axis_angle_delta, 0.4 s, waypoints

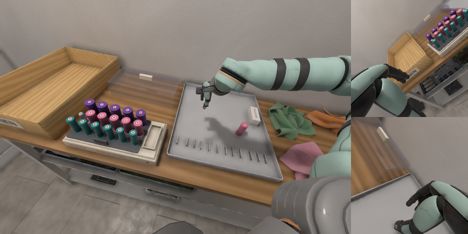R 475 -347 956, 1 0 -100, 92 -40 1, 21, tips 12 16 105, 13 63 106, 6 37 62. L 438 431 1094, 0 0 -100, -87 50 0, 81, tips 13 10 103, 18 -89 104, 3 -90 105. Base. Head -27 37. Camera 176 -39 1299, 58 -36 -73, -44 -89 9

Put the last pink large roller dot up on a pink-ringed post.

right position: -8.1 -12.2 -0.2; rotation: -0.05 0.07 -1.00 6.3; gripper: 2.1; thumb: 0.0 0.0 0.0; middle: 0.0 0.0 -0.1
left position: 0.0 0.0 0.0
base: 0.0 0.0 0.0
